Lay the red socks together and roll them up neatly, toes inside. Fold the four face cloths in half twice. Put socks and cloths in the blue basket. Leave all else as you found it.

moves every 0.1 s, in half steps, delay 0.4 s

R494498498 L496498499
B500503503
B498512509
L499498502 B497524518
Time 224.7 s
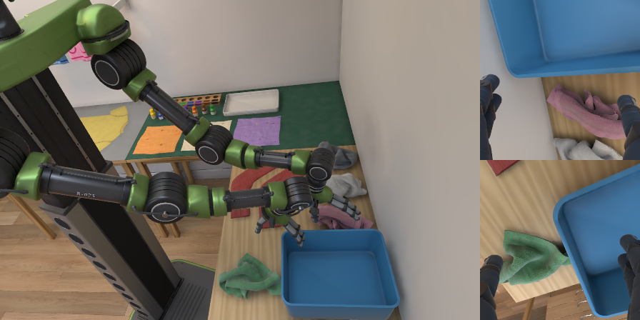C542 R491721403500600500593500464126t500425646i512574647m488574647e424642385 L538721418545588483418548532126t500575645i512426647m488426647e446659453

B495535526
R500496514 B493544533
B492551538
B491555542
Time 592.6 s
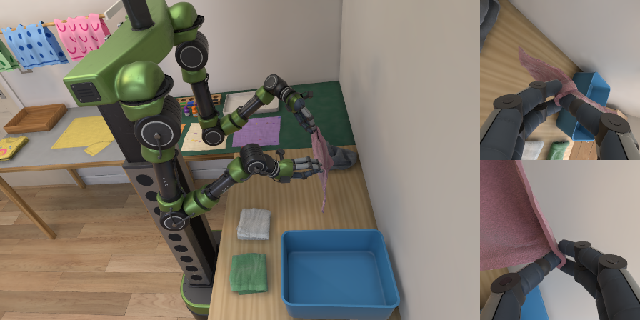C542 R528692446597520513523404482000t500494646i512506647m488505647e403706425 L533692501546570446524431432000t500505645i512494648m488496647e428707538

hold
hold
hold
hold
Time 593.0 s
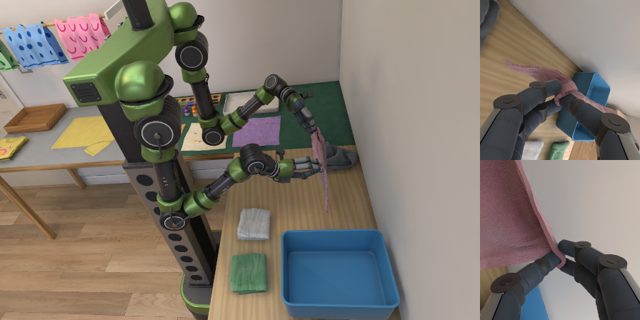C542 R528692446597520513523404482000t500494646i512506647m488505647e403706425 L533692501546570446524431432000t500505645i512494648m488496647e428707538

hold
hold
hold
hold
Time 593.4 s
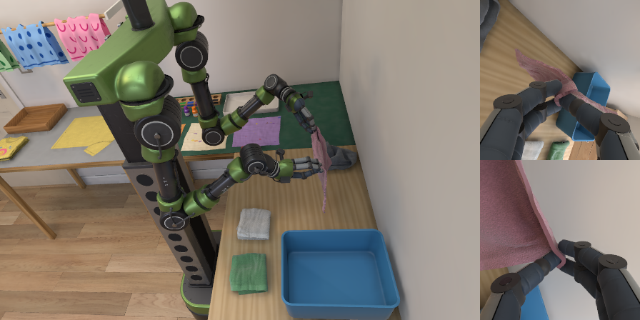C542 R528692446597520513523404482000t500494646i512506647m488505647e403706425 L533692501546570446524431432000t500505645i512494648m488496647e428707538

hold
hold
hold
hold
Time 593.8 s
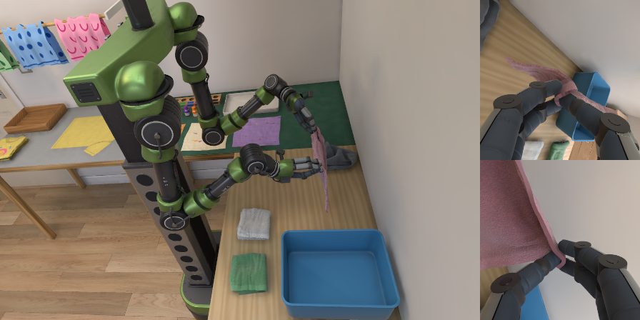C542 R528692446597520513523404482000t500494646i512506647m488505647e403706425 L533692501546570446524431432000t500505645i512494648m488496647e428707538

hold
hold
hold
hold
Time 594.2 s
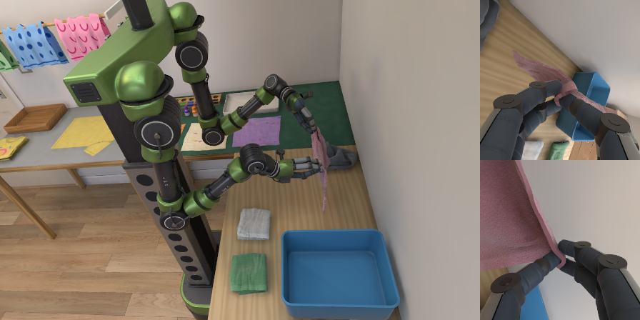C542 R528692446597520513523404482000t500494646i512506647m488505647e403706425 L533692501546570446524431432000t500505645i512494648m488496647e428707538

hold
hold
hold
hold
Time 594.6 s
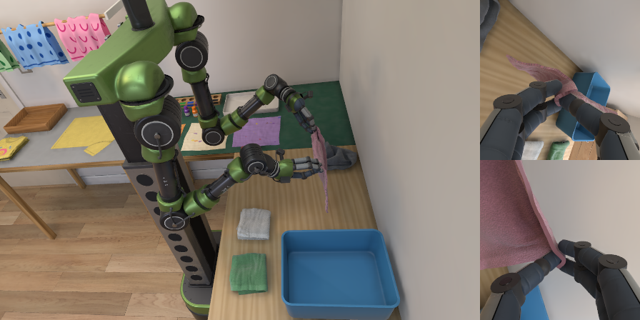C542 R528692446597520513523404482000t500494646i512506647m488505647e403706425 L533692501546570446524431432000t500505645i512494648m488496647e428707538

hold
R482506502 L480516501498496506500
R466514503499500502500 L466534503496490509500
R456520504 L457546502494486513500
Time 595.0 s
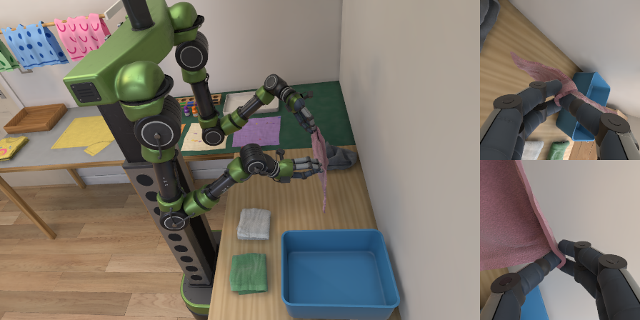C542 R528692446597520513523404482000t500494646i512506647m488505647e403706425 L533692501546570446524431432000t500505645i512494648m488496647e428707538

R458522505 L457546502492484511500
R464524502 L464544502491484513500
R473524503 L472544502493484514500
R482526502500500503500 L482544502493484514500
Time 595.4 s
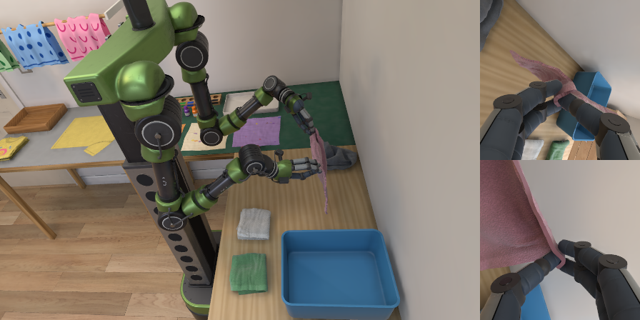C542 R526693446597521513523404482000t500494646i512506647m488505647e400705425 L531695502546571446528431433000t500505645i512494647m488496647e424707537

R487526501 L487542501494484513500
R494528501499500504500 L493538500494486513500
R500530500498500503500 L498536499492486511500
R507530500497500505500 L503534500492486511500
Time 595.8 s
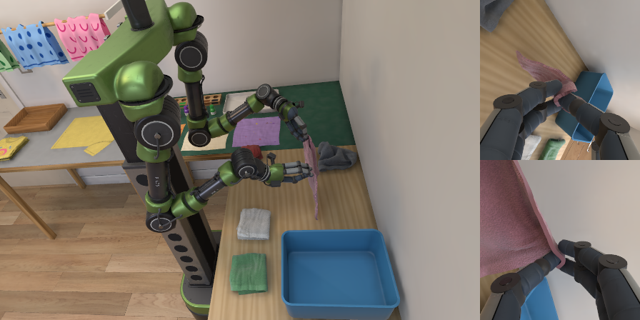C542 R520697446597521513523404482000t500494646i512506647m488505647e392703423 L524703502545572447539431440000t500505645i512494647m488496647e412706537

R513532499497500505500 L507534500493486510500
R516532499498500506500 L510532500495486511500
R518532498498500506500 L513532499495486511500
R521534498497498508500 L516530499
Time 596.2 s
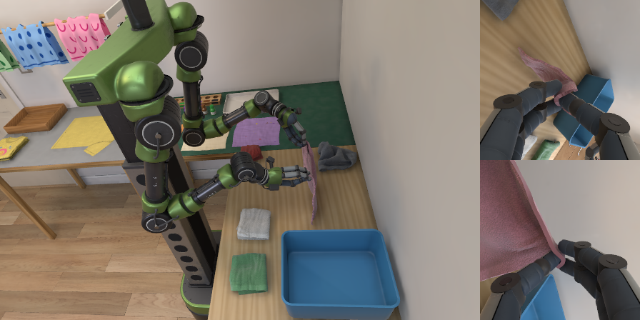C542 R518702447596523513525405483000t500494646i512506647m488505647e389702422 L523710502544573448550432446000t500505645i512494647m488496647e407705537

R526534498496498509500 L521530498498494503500
R533536498496498509500 L527530497
R539536496496500512500 L533530498
R545536495496500512500 L538530497
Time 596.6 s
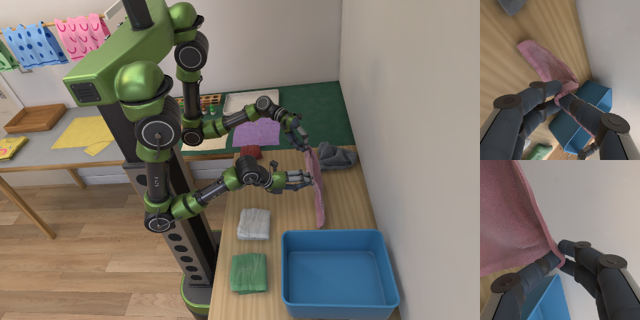C542 R521708446596527512528405484000t500494646i512506647m488505647e392703423 L524716502543574449559434454000t500505645i512494647m488496647e406704537

R547534496496500512500 L543530498
R548536497495500511500 L544530496
R549536495496500509500 L545530495
R549536495496498509500 L542528495
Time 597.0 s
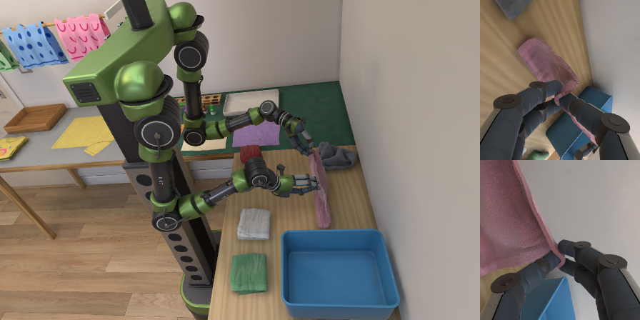C542 R527715446594532513534407486000t500494646i512506647m488505647e399705424 L529721501544574449561434456000t500505645i512494647m488496647e409705538

R547534496496498512500 L541528497
R542534495496498512500 L541528497501502498500
R539534496496500512500 L538528497
R538534497496500512500 L537528496504504498500
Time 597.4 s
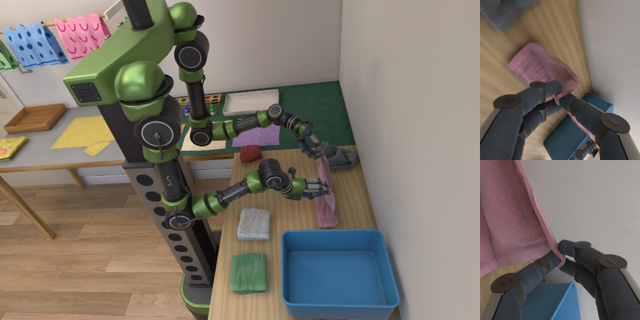C542 R535721445591539512540409489000t500494646i512506647m488505647e409707426 L537727501543574449561434456000t500505645i512494647m488496647e416707538

R538534497496500512500 L537526496504504498500
R537534496496498512500 L537526496506504499500
R537532496496498512500 L536526498506504499500
R536532498496498512500 L536526498504504498500
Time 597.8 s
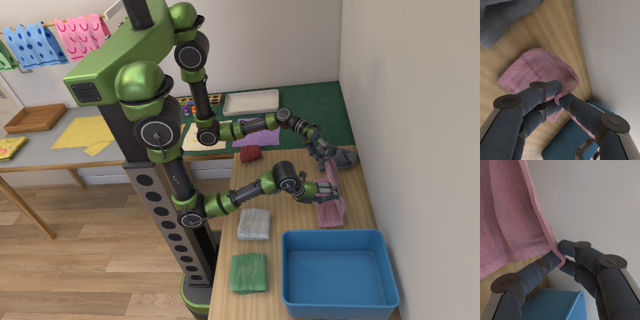C542 R543728444588545512546412491000t500494646i512506647m488505647e419707428 L544732500543574449560434455000t500505645i512494647m488496647e423707538

R536532498496500512500 L534526497504504498500
R536532498496500512500 L537526496504504498500
R534530497496500512500 L534524497
R521520498 L523516499503502500500
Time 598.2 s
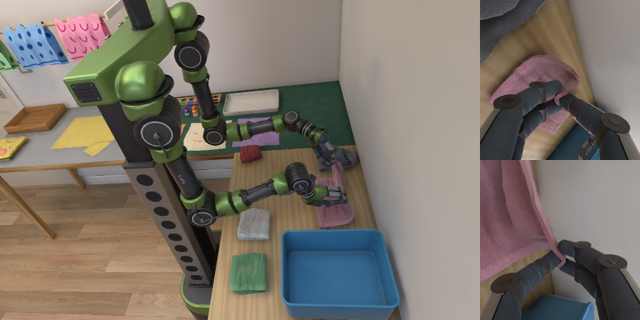C542 R550734444585552511553415493000t500494646i512506647m488505647e428707428 L551737500543575450558435451000t500505645i512494647m488496647e431707538

hold
hold
hold
hold
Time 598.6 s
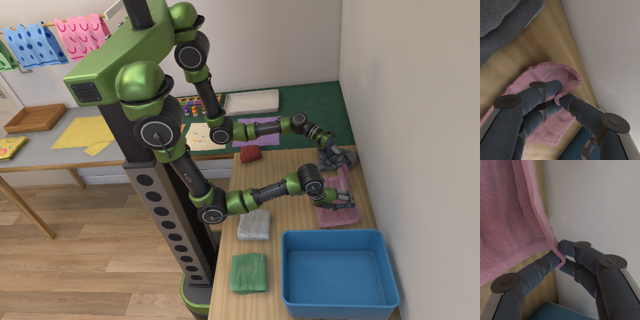C542 R557740444581558510559419495000t500494646i512506647m488505647e437706429 L558742499542576450556435449000t500505645i512494647m488496647e438707538

hold
R500500500
R497500500499500502500 L496500499
R488502499499498504500 L490500498
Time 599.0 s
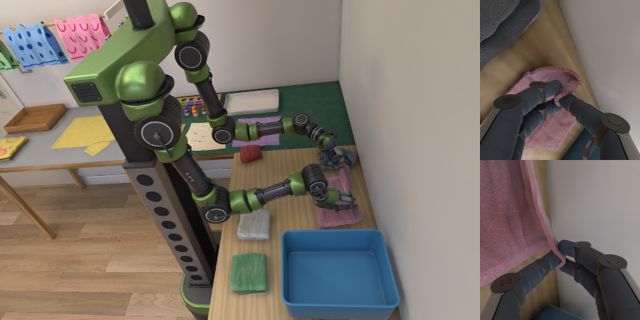C542 R558742443580560510560420496000t500494646i512506647m488505647e439706429 L559743499542576451556436448000t500505645i512494647m488496647e439707538

R482504497498498506500 L482502497502502501500
R478508497497498508500 L478506500
R475508497497500508500 L477508498503502502500
R474510499499500509500 L476508500
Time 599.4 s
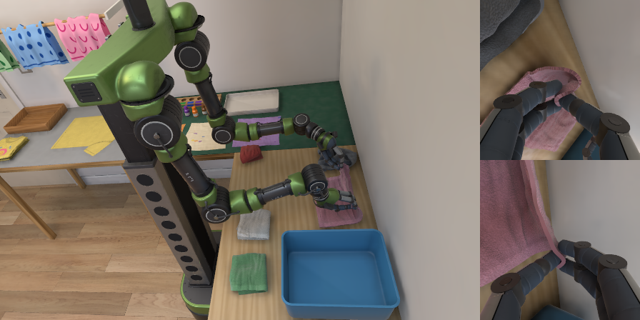C542 R558742443579560510561421496000t500494646i512506647m488505647e439706429 L559743499542576451556436448000t500505645i512494647m488496647e439707538

R472510498499500509500 L474508499504502501500
R471512497499498509500 L472510498
R468512497496498509500 L472510498
R466514496496498509500 L471512497503502502500
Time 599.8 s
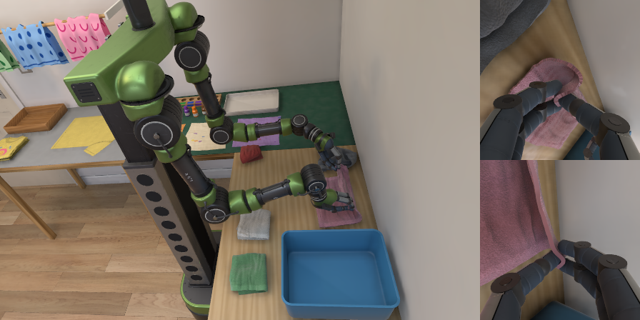C542 R555743443577563510564423497000t500494646i512506647m488505647e438706429 L556744499541577451556437447000t500505645i512494647m488496647e437707538

R463516496496500509500 L468514497506502502500
R461518497499500509500 L468516497506504502500
R459518496499498509500 L466516496506504502500
R459520496499498509500 L467518499506504502500
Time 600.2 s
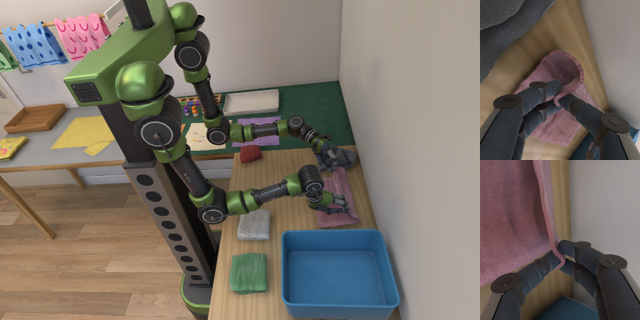C542 R550745443573568510568427499000t500494646i512506647m488505647e436706429 L552746499540578453556438445000t500505645i512494647m488496647e433707538

R463518496497498508500 L468516497
R467516499497498508500 L471516499
R467516499497498508500 L472516498502500501500
R470516498498500506500 L474514499
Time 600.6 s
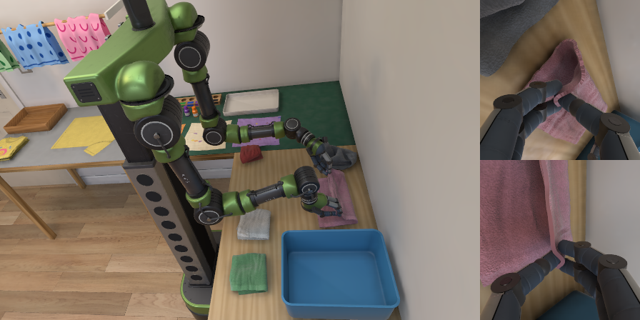C542 R542749442569572509572431500000t500494646i512506647m488505647e431707429 L546749498538581455556441442000t500505645i512494647m488496647e428707538

R472514498498500506500 L476514500
R474514499498500506500 L476514500
R476512500498498506500 L478512500
R476512500498498506500 L478512500
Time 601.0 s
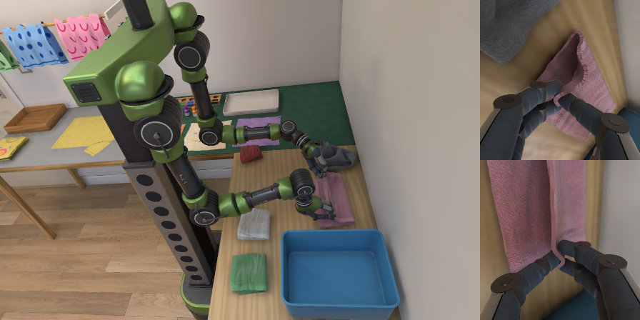C542 R537752441566575509575434502000t500494646i512506647m488505647e429707428 L541752498538581456555442440000t500505645i512494647m488496647e425707538

R481510499 L483510500
hold
hold
R497500500
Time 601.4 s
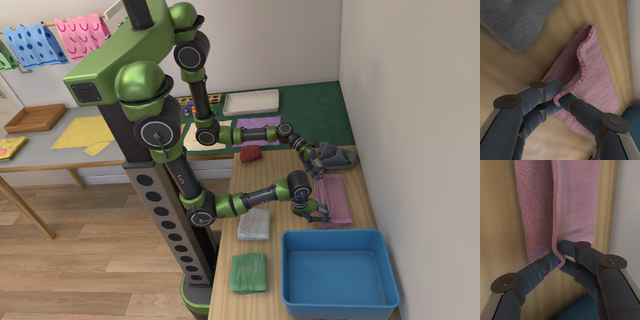C542 R533755441563577508578437503000t500494646i512506647m488505647e426707428 L537755498537582456556442440000t500505645i512494647m488496647e421707538

hold
hold
R497496500t500516492i500487494m500489495 L498496499t500486493i500513493m500511494
R497494500t500504496i500498497m500500497 L498494499t500498497i500502497m500500497
R497492500t500489499i500511499m500513499 L497492500t500513500i500489499m500487499
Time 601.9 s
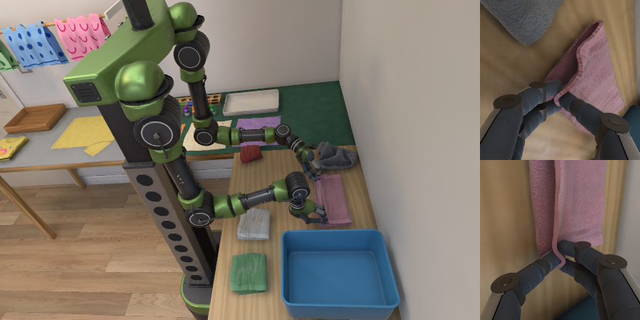C542 R531756441561579508579438504000t500494646i512506647m488505647e425707428 L535756498537582456556442440000t500505645i512494647m488496647e420707538

R498492499t500482500i500516500m500518500 L496490502t500519501i500484500m500485500
R493490500t500481501i500517500m500518501 L493486507t500520502i500483500m500482501
R487486501t500489500i500510500m500510500 L489484512t500511501i500490500m500489501
R477484501t500497500i500504500m500504500 L481482521t500503500i500496500m500495500
R470482501 L475480526
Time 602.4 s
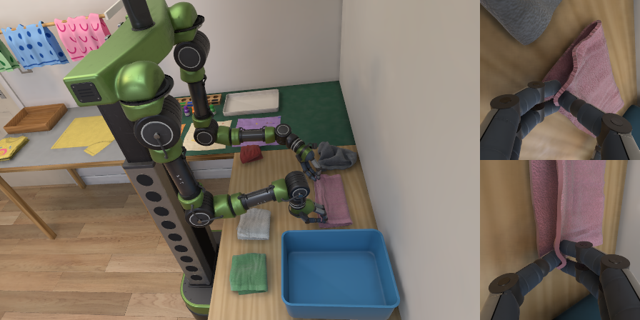C542 R530756441561579508579438504000t500492645i512509646m488507646e425707428 L535756498537582456556442440000t500507644i512491647m488492646e420707538

R468480500 L475478526
R468476500i500499500m500499500 L481478521500502500500t500502500i500497500m500497500
R472468498503506495500 L490480510505508503500
R476458496508510489500 L498480499511516505500t500504500i500496500m500496500
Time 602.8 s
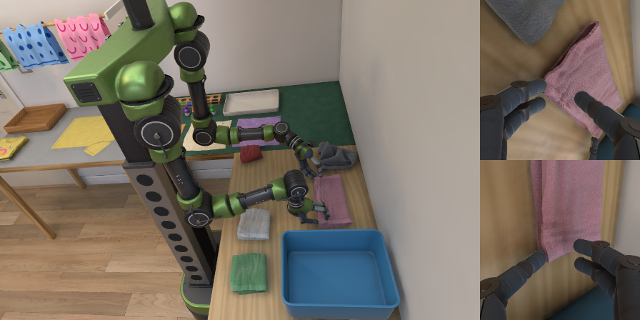C542 R529754441561579508579438504031t500475645i512523646m488523646e423707428 L534753500537582456556442440031t500525646i512477647m488477647e418707538

R477446491509514484500 L507478490517522507500t500504500i500496500m500496500
R479434488510516482500 L508478481519524508500t500504500
R479424485511516481500 L512478476518524510500t500505500i500495500m500495500
R480420484511516481500 L512480472518526510500
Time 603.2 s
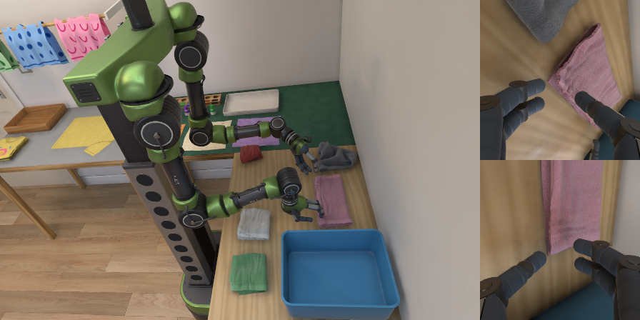C542 R524749441562578508578438503030t500476646i512523647m488523646e418707427 L530750503536582456555443439034t500526646i512475647m488475647e415706538

R482420480511516481500 L515480469518526510500t500506500i500494500m500494500
R485424480510516482500 L516482467518526510500t500504500i500497500m500496500
R487436476510516482500 L517486465518524510500t500506500i500494500m500494500
R488450475511514484500 L517490465519524508500t500503500i500496500m500496500
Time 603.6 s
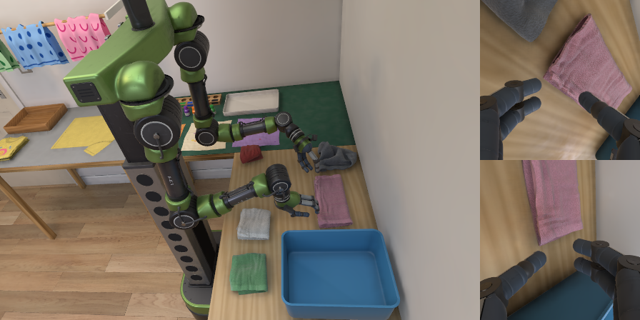C542 R520739439570571506572431492030t500476646i512523647m488523646e410707427 L532746501527588460548452427043t500531646i512471647m488471647e422707538

R492464470510516485500 L514494466517524507500t500505500i500494500m500494500
R494474467511518488500 L514496466517524504500m500496500
R495478462511520488500 L512498465515522503500t500505500i500495500m500495500
R492482455511520491500 L514500463516522501500t500504500
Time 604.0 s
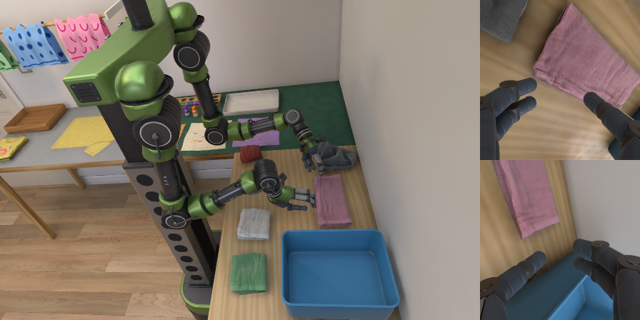C542 R518726436578563503562424481030t500476646i512523647m488523646e404706427 L535744495516593467539463415054t500536646i512466647m488465647e434707537

R493484447511520491500 L515502461518522503500t500505500i500495500m500495500
R492484441511520491500 L513504460518522503500
R492486434511520491500 L514506459518522503500t500505500i500495500m500495500
R493486429511522491500 L514508459516520501500m500496500
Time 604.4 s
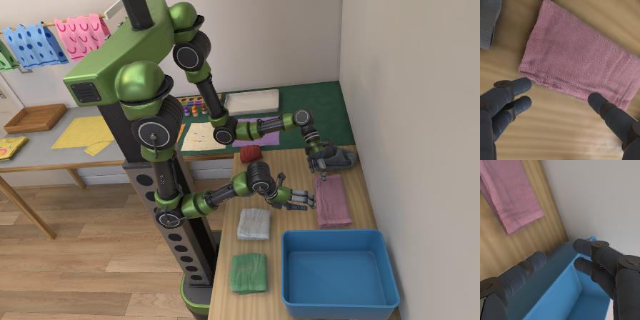C542 R517720430582557499554421470030t500476646i512523647m488523646e400705429 L537743490508597475527474407064t500541646i512460647m488460647e444706535

R493488422511522491500 L515508457516522501500t500505500i500495500m500495500
R493488419511520491500 L515510457516522501500t500504500i500496500m500496500
R493490412511520491500 L516514455518522503500t500505500i500495500m500495500
R494492408511520491500 L515516457515520503500t500503500m500497500
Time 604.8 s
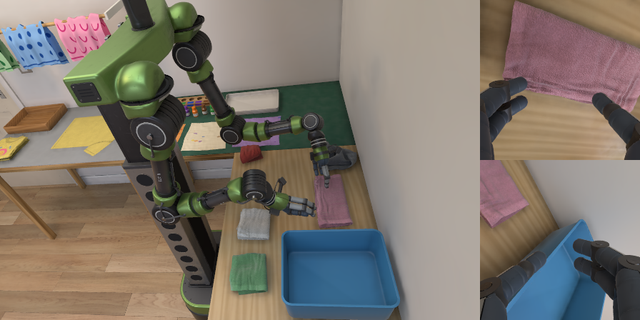C542 R516717420585552493545421458030t500476646i512523647m488523646e397704432 L540744483504599485515485402074t500546646i512455647m488455647e453704531

R493492402511522491500 L510510468510514502500
R492494399508522491500
R492494397508520491500
R494496401508520491500
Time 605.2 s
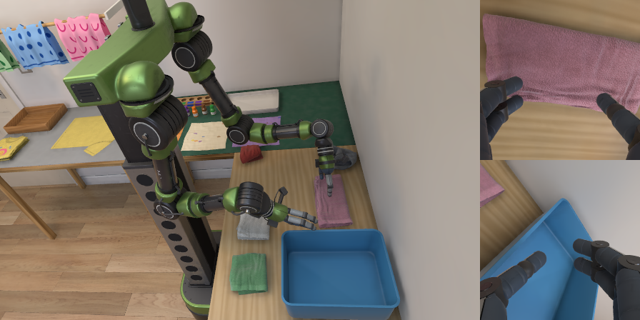C542 R515715406586549486535423447030t500476646i512523647m488523646e400705437 L543746476501600495502495400084t500551646i512450647m488450647e461701526

R495498431507514493500
R496500463
R497498491
hold
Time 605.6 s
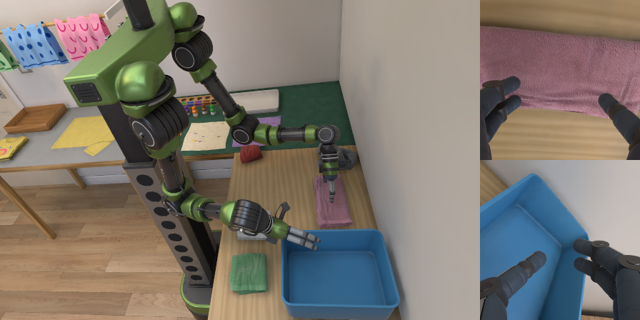C542 R515714388587545478524425439030t500476646i512523647m488523646e406706439 L544748471500600500495500400087t500553646i512448647m488449647e466699523

hold
hold
hold
hold
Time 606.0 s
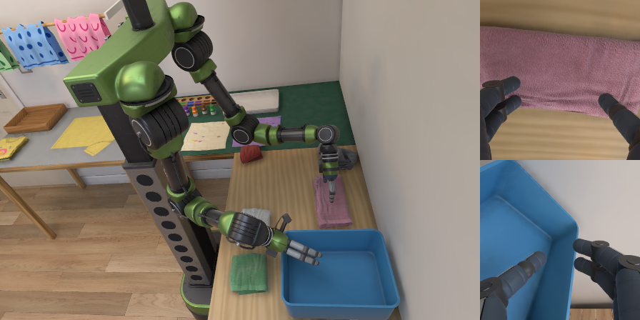C542 R514714378587543475518426435030t500476646i512523647m488523646e411706438 L544748471500600500495500400087t500553646i512448647m488449647e466699523

L500500503
hold
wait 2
L500510497
L499522494
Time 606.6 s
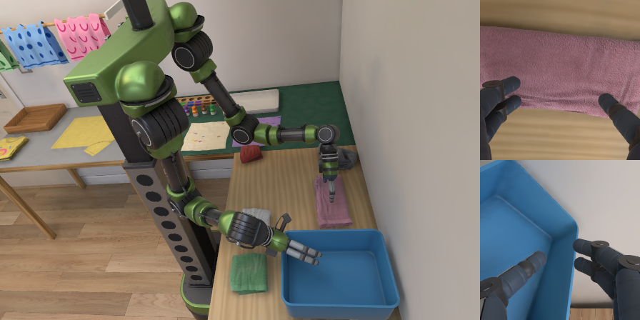C542 R514714379586543474518426435030t500476646i512523647m488523646e410706438 L544748472500600500496500400087t500553646i512448647m488449647e466699523

L499530492501500498500
L497530493
L497526493
L498524496
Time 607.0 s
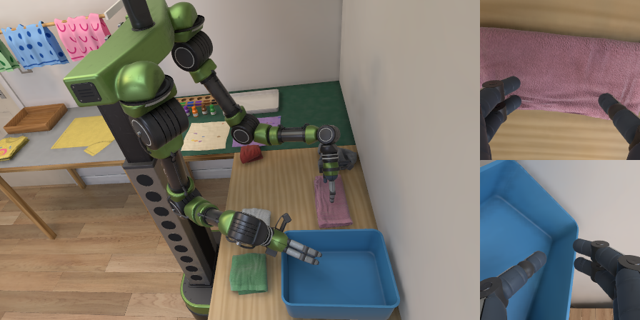C542 R514714379586543474518426435030t500476646i512523647m488523646e410706438 L545749471500600500496500400087t500553646i512448647m488449647e466699523

L500522497
L498520499
L498516499502500501500
L497514500
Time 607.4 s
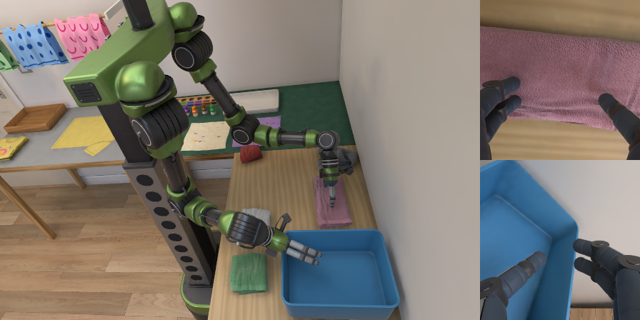C542 R514714379586543474518426435030t500476646i512523647m488523646e410706438 L544754470500600500496500400087t500553646i512448647m488449647e466699522

L497510500
L499508502
hold
L499504502
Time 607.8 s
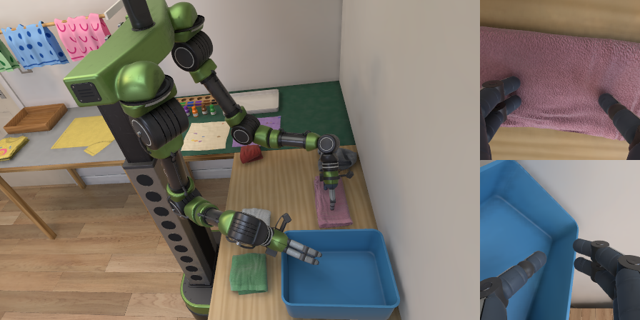C542 R514714379586543474518426435030t500476646i512523647m488523646e410706438 L545758470500600501496501400087t500553646i512448647m488449647e466699522

Lm500499500
Lt500498500i500501500m500501500
Lt500494500i500505500m500505500
Lt500489500i500508500m500509500
Lt500488500i500510500m500510500
